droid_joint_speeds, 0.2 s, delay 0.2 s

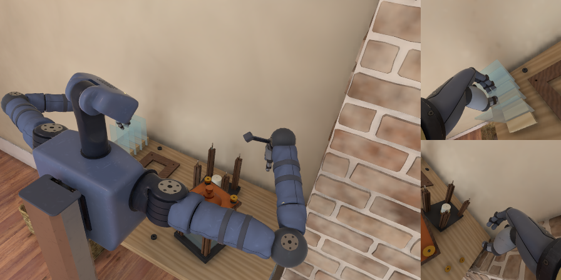R joints 78 85 -57 115 91 -70 12, 477 -365 1204, 5 2 -100, 94 33 6, 38, tips 15 21 124, 24 73 126, 6 74 126, -10 40 66, -21 39 59. L joints 76 76 -90 108 49 -45 52, 554 382 1005, 10 -1 -100, -99 -4 -10, 11, tips 15 -34 124, 24 -59 125, 6 -59 125, -10 -40 66, -21 -39 60. Torso joints 783. Base. Camera -450 -606 1994, 71 36 -61, 51 -86 7

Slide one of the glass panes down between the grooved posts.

[0.00, 0.00, 0.00, 0.00, 0.00, 0.00, 0.00, 0.60, 0.000, 0.000, 0.000, 0.000, 0.000, 0.000, 0.000, 0.000, 0.000, 0.000, 0.000, 0.000, 0.000, 0.000, 0.000, 0.01, 0.00, 0.01, 0.00, 0.02, -0.01, -0.01, 0.99, 0.000, -0.010, 0.000, 0.000, 0.020, 0.001, 0.000, 0.017, 0.001, 0.000, 0.000, 0.000, 0.000, 0.000, 0.000, 0.000, 0.000, 0.000, 0.00]
